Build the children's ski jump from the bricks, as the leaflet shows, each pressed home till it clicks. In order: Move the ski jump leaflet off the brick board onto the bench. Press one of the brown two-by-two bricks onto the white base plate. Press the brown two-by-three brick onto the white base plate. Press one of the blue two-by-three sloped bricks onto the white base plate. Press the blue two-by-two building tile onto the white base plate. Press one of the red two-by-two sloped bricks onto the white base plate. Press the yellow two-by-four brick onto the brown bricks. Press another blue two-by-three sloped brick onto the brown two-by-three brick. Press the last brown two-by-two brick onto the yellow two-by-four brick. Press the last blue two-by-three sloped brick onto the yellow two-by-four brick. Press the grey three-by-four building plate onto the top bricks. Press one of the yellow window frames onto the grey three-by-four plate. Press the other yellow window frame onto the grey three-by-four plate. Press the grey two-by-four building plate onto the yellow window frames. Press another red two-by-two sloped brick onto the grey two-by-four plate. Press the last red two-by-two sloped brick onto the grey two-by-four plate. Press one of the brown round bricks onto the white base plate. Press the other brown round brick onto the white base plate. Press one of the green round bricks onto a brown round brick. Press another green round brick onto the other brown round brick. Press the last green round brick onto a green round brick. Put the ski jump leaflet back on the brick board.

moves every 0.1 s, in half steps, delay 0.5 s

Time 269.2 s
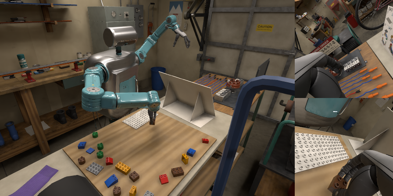C526 R504639467500600500513500599025t515527624i523566626m506567625e438579419 L569556616500600500412500548096t515512623i521394624m504394625e507555664

R459500515501462501500
R459502515501462501500
R457502516500462500500e508496503
R457502516500462500500
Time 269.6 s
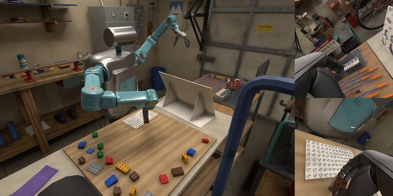C526 R493638470500600500481500598025t515527624i523566626m506567625e438578419 L569556616500600500412500548096t515512623i521394624m504394625e507555664

R457502516499462501500
R457504516499462501500
R462506515500466500500
R467508512500470500500
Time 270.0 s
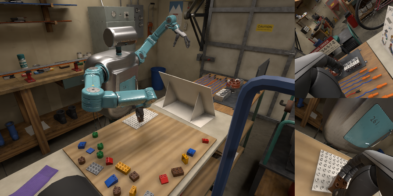C526 R485638473500600500457500590025t515527624i523566626m506567625e439578419 L569556616500600500412500548096t515512623i521394624m504394625e507555664

R476514509501478501500
R484520507501486501500
R491520503
R497510500500498500500
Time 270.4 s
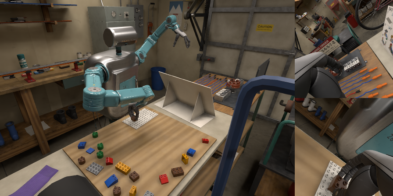C526 R476639477501600500433501574025t515527624i523566626m506567625e440579419 L569556616500600500412500548096t515512623i521394624m504394625e507555664

hold
hold
R500508500499500501500
R499514499497500503500e508498503
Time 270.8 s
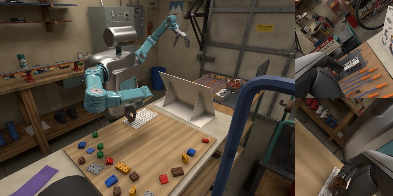C526 R473643478500600500426500567025t515527624i523566626m506567625e441581420 L569556616500600500412500548096t515512623i521394624m504394625e507555664

R499516499
R499512501
R499510501
R500506500
R501504496
